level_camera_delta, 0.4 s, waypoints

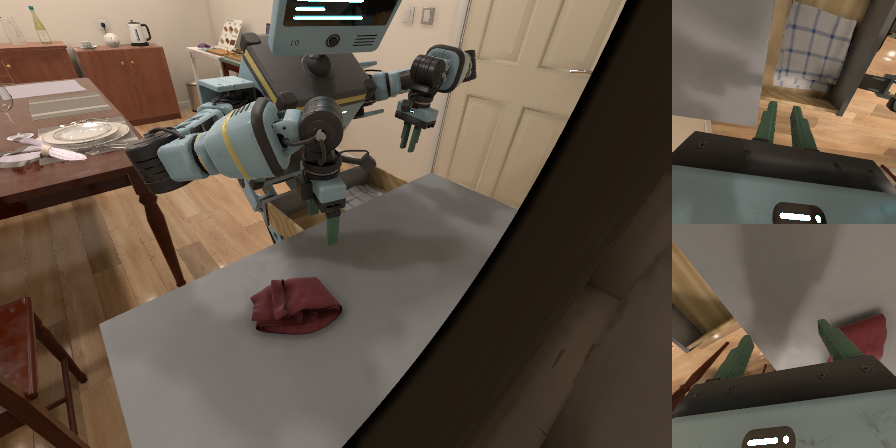R -21 368 512, -1 100 8, 40 8 -91, 90. L 224 351 897, -10 100 1, -65 -7 76, 20. Base. Camera 1253, 1 58 81, 100 -2 0

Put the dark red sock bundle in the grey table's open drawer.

R474492401493512501515 L518486494498500493500 B500500500
